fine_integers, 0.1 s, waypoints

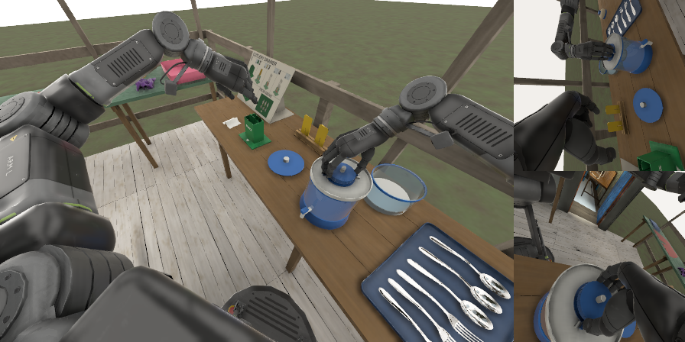R 489 -51 205, 0 -1 -100, -47 88 -1, 67, tips 15 6 125, 21 88 126, 4 89 125, -12 83 122, -27 84 110. L 549 288 331, 60 -3 -80, 4 100 0, 45, tips 15 -6 125, 15 -87 126, 6 -44 74, -10 -41 65, -22 -39 60. Base. Head 24 45. Camera 97 35 575, 60 29 -75, 40 -91 -2
48876,-5065,20483,7590,-30462,109,6722,1522,607,12453,2137,8783,12564,389,8874,12548,-1234,8281,12160,-2738,8406,10964,54926,28843,33142,516,24906,-227,4451,1539,-594,12466,1475,-8724,12569,623,-4365,7392,-983,-4074,6545,-2172,-3863,5972,0,0,0,4174,7857

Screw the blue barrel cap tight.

48900,-5110,20302,3479,-31267,94,5284,1625,2763,12292,2039,7644,12550,453,8053,12502,-1231,8084,12160,-2738,8412,10961,54968,28805,33177,454,24949,-98,4510,1537,-577,12467,1479,-8770,12568,625,-4387,7286,-985,-4084,6471,-2152,-3863,5974,-4,14,5,4143,7856
